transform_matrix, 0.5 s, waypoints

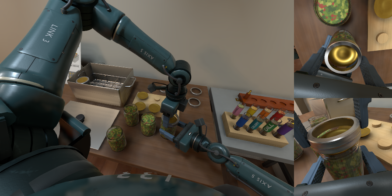R 412 141 56, 18 95 -26, 98 -19 -1, 69. L 412 138 119, 0 0 -100, 100 -1 0, 71. Base. Head 33 43. Camera 99 46 519, 61 40 -68, 55 -83 0
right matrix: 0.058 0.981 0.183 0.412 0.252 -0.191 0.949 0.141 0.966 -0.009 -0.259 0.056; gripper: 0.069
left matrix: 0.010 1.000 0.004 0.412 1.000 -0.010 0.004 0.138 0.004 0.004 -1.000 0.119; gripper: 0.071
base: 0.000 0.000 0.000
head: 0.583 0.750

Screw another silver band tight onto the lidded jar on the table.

right matrix: 0.058 0.981 0.183 0.412 0.253 -0.191 0.948 0.141 0.966 -0.009 -0.259 0.055; gripper: 0.051
left matrix: 0.010 1.000 0.004 0.412 1.000 -0.010 0.004 0.138 0.004 0.004 -1.000 0.112; gripper: 0.057
head: 0.580 0.750
